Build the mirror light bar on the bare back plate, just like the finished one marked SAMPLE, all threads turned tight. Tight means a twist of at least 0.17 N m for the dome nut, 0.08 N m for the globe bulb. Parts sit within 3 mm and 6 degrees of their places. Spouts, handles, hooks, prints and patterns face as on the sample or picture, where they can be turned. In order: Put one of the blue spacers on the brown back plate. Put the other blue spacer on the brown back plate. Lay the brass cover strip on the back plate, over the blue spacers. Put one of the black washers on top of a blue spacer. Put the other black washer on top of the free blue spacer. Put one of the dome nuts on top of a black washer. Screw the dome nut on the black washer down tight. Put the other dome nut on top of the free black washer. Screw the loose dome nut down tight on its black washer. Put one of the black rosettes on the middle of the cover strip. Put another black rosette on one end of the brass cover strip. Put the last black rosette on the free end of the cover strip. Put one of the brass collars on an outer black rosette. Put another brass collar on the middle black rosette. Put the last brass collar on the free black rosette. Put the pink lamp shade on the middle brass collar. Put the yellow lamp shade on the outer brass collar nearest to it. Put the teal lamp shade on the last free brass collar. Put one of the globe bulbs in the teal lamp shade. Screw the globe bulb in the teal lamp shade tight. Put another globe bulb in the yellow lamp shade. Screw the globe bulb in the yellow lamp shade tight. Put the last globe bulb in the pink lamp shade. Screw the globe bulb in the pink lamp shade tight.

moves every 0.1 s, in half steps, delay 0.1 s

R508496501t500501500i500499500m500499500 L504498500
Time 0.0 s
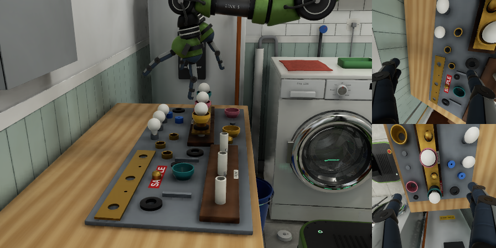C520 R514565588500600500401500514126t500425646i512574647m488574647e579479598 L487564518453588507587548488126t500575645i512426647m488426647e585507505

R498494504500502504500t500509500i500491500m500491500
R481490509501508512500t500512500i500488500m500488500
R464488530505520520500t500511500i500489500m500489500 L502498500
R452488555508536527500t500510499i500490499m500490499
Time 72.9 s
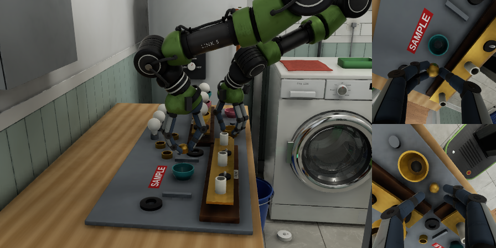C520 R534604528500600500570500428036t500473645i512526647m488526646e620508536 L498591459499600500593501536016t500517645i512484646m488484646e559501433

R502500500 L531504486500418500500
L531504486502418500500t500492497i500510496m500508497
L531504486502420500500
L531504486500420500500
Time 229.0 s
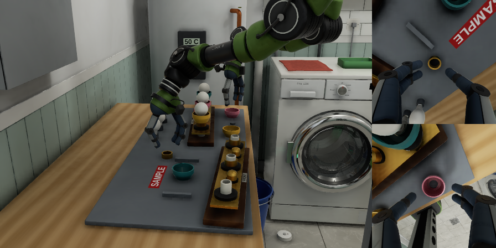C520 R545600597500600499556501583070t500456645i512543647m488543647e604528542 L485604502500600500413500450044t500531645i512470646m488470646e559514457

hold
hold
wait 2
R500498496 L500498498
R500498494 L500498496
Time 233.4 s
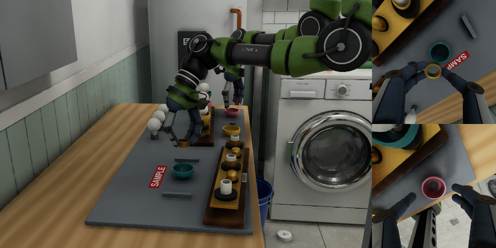C520 R545602597500600500557500582070t500456645i512543647m488543647e604528543 L498593473499600501420500441024t500521645i512480646m488480646e581527435

L558494378498486498500
L558494378500484500500
L558494380500486500500
L556494382498486500500
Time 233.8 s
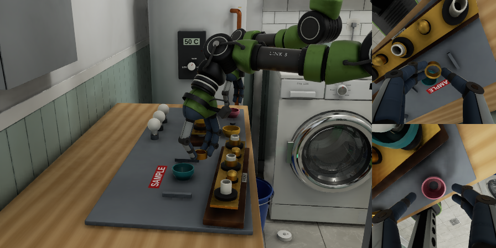C520 R545602597500600500557500582070t500456645i512543647m488543647e604528543 L508592451500600500425500433024t500521645i512480646m488480646e596529423

L551494391498488500500
L547496403498488500500
L537498424500490500500
L528502446
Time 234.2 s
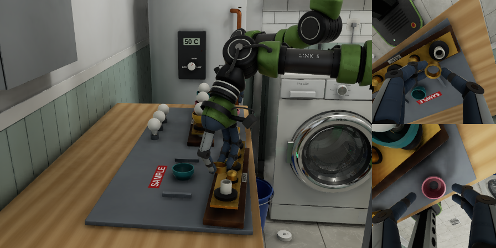C520 R545602597500600500557500582070t500456645i512543647m488543647e604528543 L518591432500600500431500428024t500521645i512480646m488480646e611527419

L516502471498496500500
hold
hold
R502498498
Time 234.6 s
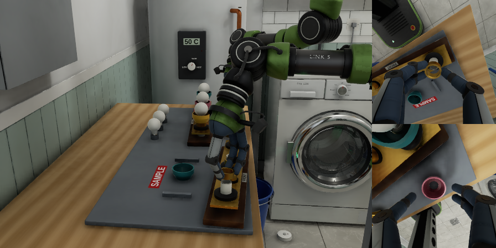C520 R545602597500600500557500582070t500456645i512543647m488543647e604528543 L520591426500600500433500426024t500521645i512480646m488480646e615527419

hold
L500500498
L500504500498500498500
L498508500496500494500
L498512500
L500516500
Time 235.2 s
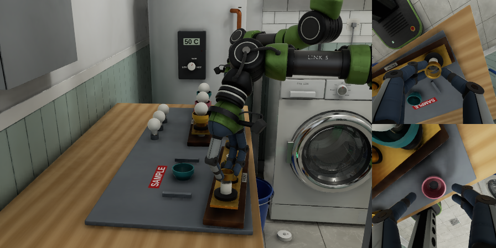C520 R545602597500600500557500582070t500456645i512543647m488543647e604528543 L520592427502600498433500426024t500521645i512480646m488480646e614527419

L500516498
L502518498
L502520498
L502524500
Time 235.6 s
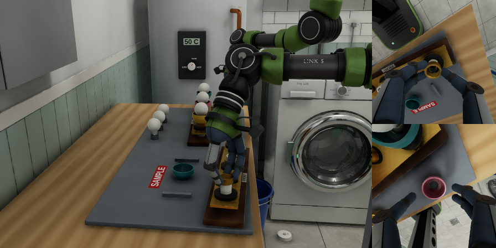C520 R545602597500600500557500582070t500456645i512543647m488543647e604528543 L519595426503600498432500426024t500521645i512480646m488479646e613527419

L502526500
L500524500
hold
L500506498
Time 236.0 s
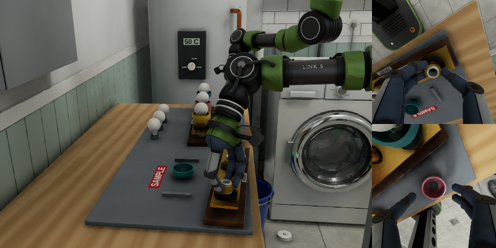C520 R545602597500600500557500582070t500456645i512543647m488543647e604528543 L520600427503600498432500426024t500521645i512479646m488479646e612527420

hold
hold
R500508498 Lt500494498i500507498m500506498
R500520496 Lt500498499i500502499m500502499
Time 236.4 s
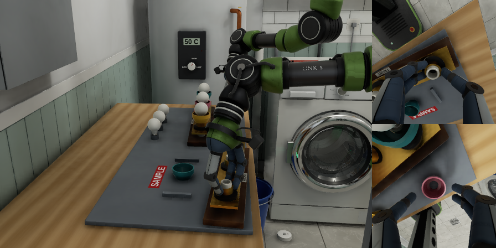C520 R545602597500600500557500582070t500456645i512543647m488543647e604528543 L520600427503600498432500426024t500521645i512479646m488479646e612527420

R500530496 Lt500501500i500499500m500499500
R502534498 Lt500502500i500498500m500498500
R502530498 Lt500503500i500497500m500497500
R502524498 Lt500504500i500496500m500496500
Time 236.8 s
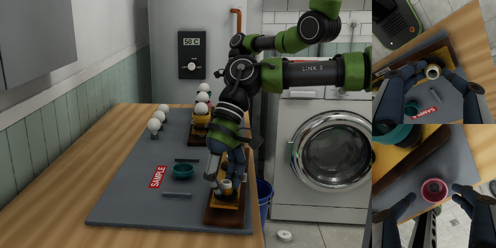C520 R545606596500600500556500583070t500456645i512543647m488543647e603528543 L519600426503600498432500426027t500522645i512478647m488478646e612527420

R502514498 Lt500506500i500493500m500493500
Li500495500
Lt500504501
hold
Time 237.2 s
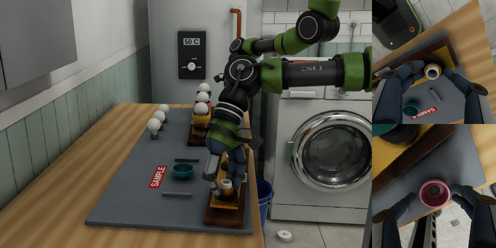C520 R545610596500600500556500583070t500456645i512543647m488543647e603528544 L519601426503600498433500426039t500528645i512472647m488472646e612527420

hold
Rt500504500i500496500m500496500
Rt500505500i500495500m500495500
Rt500505500m500495500
Rt500505500i500495500m500495500
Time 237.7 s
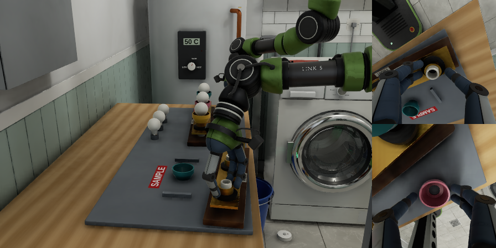C520 R545610596500600500557500582064t500459645i512540647m488540647e603528544 L519600426503600498433500426042t500530646i512471647m488471646e612527420

Rt500505500i500495500m500495500
Rt500505500i500495500m500495500
Rt500505500i500495500m500495500
Rt500499500i500499500m500495500
Rt500503500i500497500m500498500
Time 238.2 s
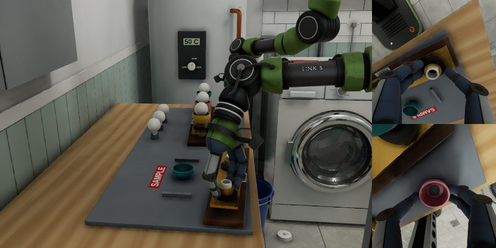C520 R545610596500600500557500582054t500464646i512535647m488535647e603528544 L519600426503600498433500426042t500530646i512471647m488471646e612527420

Rt500508499i500494499m500496499
Rt500513497i500492498m500493498
Ri500492498
R500496500t500512498i500490498m500491499 L502496500
R500480498m500490499 L500484498
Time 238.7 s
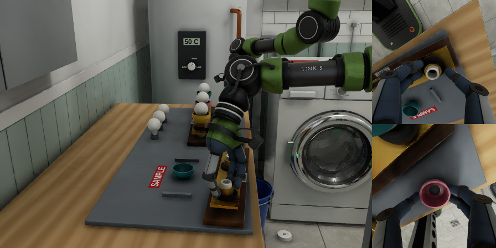C520 R545610596500600500557500582052t500466645i512535647m488535646e603528544 L519600426503600498433500426042t500530646i512471647m488471646e612527420

R501460492 L498468498
R500438476 L489448491502500500500
R497424454 L479430487
R493428423 L463416479502500502500
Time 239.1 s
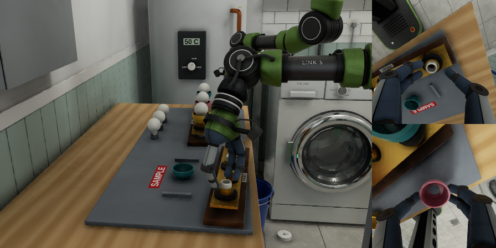C520 R544602594500600500557500582052t500466645i512534647m488534647e604528542 L518594426503600498432501426042t500530646i512471647m488471646e612527420

R489444395 L454410475502500504500
R486464377 L452416475502500504500
R485478371 L458428475
R485486369 L467446482502500502500
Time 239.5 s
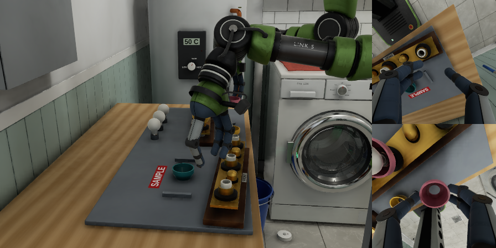C520 R542593575500600501557499582052t500466645i512534647m488534647e612529531 L510579422501600500433500426042t500530646i512471647m488471646e607528422

R485488369 L477462486
R485490369 L486480493
R487490369
R487490369 L500498498
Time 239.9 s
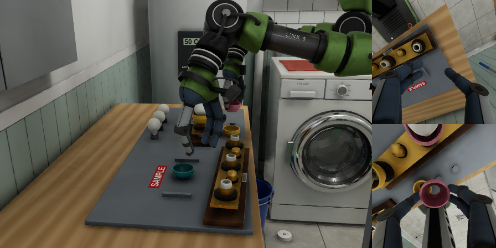C520 R539591552501600501557499582052t500466645i512534647m488534647e623528526 L505572420500600500432500426042t500530646i512471647m488471646e602528423

R485490369
R483490369
R485490369
R485488369
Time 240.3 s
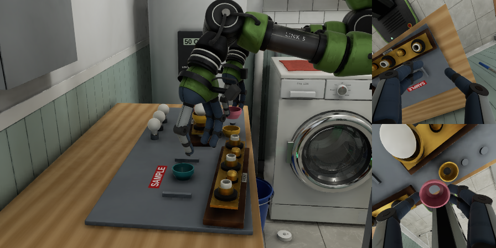C520 R536589528500600501557499583052t500466645i512534647m488534647e631527529 L505573419500600500433500426042t500530646i512471647m488471646e602528423

R485488369
R483490367
R483490367
R483490367
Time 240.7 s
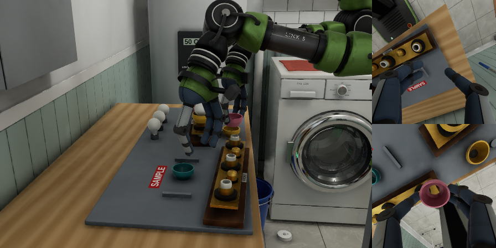C520 R533587504500600501557499582052t500466645i512534647m488534647e628527536 L505573419500600500433500426042t500530646i512471647m488471646e602528423

R483488369
R483490369 L502498500
R483490371
R486498379
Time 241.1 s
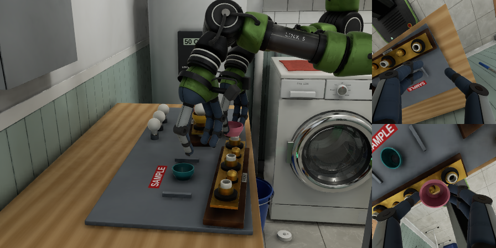C520 R529585480500600501557499582052t500466645i512534647m488534647e617528536 L505573419500600500433500426042t500530646i512471647m488471646e602528423

R489506395498498500500
R493516423
R495522454
R499518480
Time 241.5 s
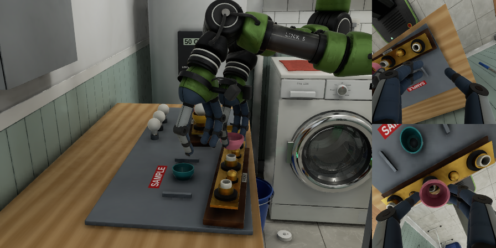C520 R527587462500600500556499583052t500466645i512534647m488534647e606529530 L505573419500600500433500426042t500530646i512471647m488471646e602528423

hold
hold
hold
hold
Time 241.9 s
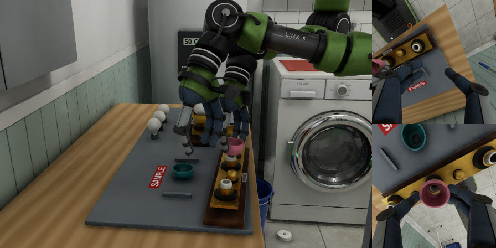C520 R527589461500600500556500583052t500466645i512534647m488534647e605528528 L505572419500600500433500426042t500530646i512471647m488471646e602528423

hold
R502500502 L502500502
R502500504
hold
R502498502 L502498502
hold
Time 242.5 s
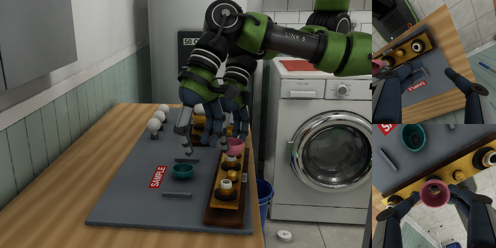C520 R527589461500600500556500583052t500466645i512534647m488534647e605528529 L505573420500600500433500426042t500530646i512471647m488471646e602528423

hold
R500502498
R500508498
R500514498
R502518500
R502518500
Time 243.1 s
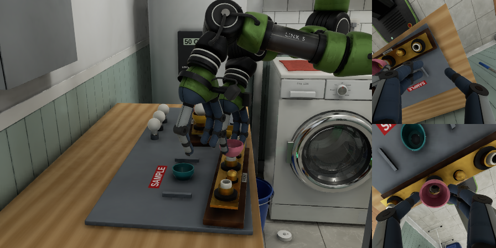C520 R527590461500600500556500583052t500466645i512534647m488534647e605528528 L505573420500600500433500426042t500530646i512471647m488471646e602528423

R502518500
R502512500
hold
hold
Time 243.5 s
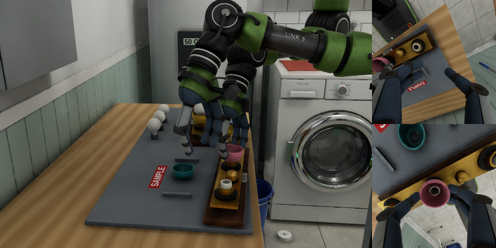C520 R527593461500600500556500583052t500466645i512534647m488534647e604528528 L505573420500600500433500426042t500530646i512471647m488471646e602528423

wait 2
Rt500506499i500495499m500495499
Rt500501500i500500501m500499500
Rt500498500i500502500m500502500
R502498502t500497500i500503500m500503500
R502484506t500496500i500504500m500504500
